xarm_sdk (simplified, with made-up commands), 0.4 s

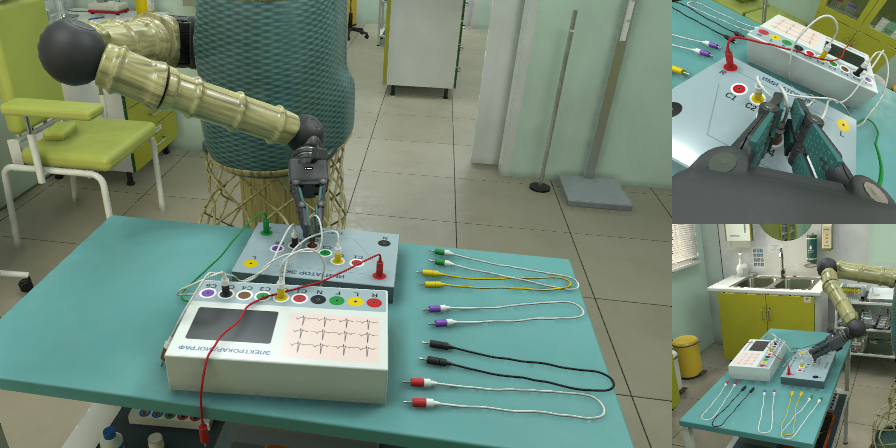R 511 288 94, 80 32 -51, 37 -93 0, 12. Camera 1505 591 664, -85 -22 -48, -26 97 2
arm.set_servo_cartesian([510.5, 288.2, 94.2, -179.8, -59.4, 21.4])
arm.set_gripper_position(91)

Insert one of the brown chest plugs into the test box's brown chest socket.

arm.set_servo_cartesian([507.4, 286.9, 90.9, -179.6, -58.1, 21.3])
arm.set_gripper_position(0)
